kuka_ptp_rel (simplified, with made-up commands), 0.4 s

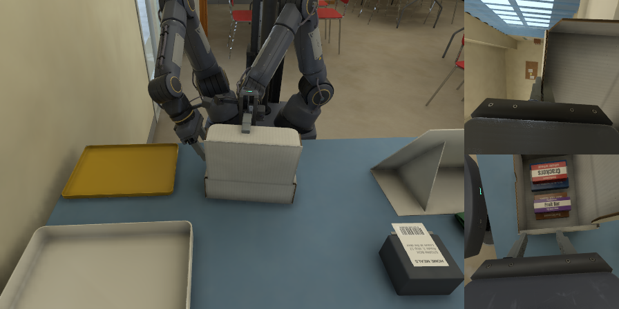R joints -14 20 -18 99 15 64 -101, 444 -160 91, -1 46 -89, 100 2 0, 60. L joints -73 41 -36 111 -125 53 58, 544 -40 237, 100 1 3, 3 1 -100, 2. Torso joints 353. Base. Camera 1156 -13 665, -77 -8 -63, -11 99 1

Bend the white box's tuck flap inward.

R: PTP_REL {A1 0.02, A2 -0.02, A3 0.00, A4 -0.05, A5 0.00, A6 0.08, A7 0.00}
R: GRIP(59.8)
L: PTP_REL {A1 5.24, A2 -9.14, A3 7.15, A4 -14.43, A5 46.63, A6 -10.01, A7 -53.15}
L: GRIP(53.4)
